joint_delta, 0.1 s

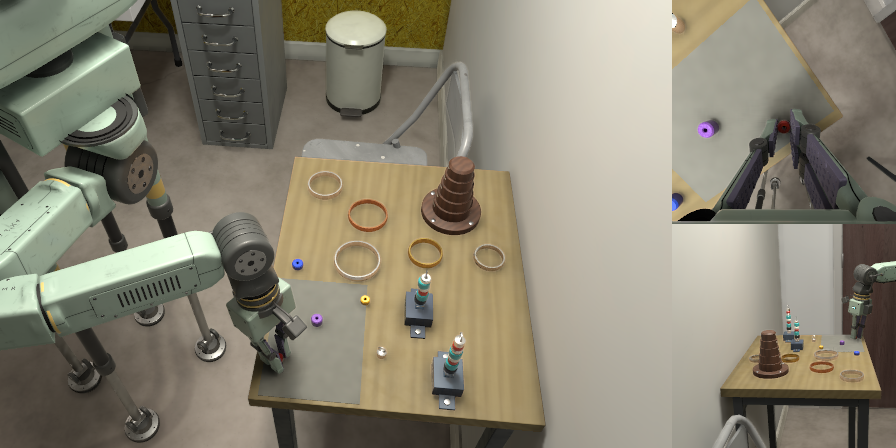R joints 79 101 -81 134 -85 85 67, 598 -64 21, 17 -3 -99, -17 -99 0, 15. Torso joints 572. Base. Camera 911 -391 875, -34 54 -77, 84 54 1

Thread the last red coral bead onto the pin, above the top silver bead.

R498502503499503501501496 B500500500
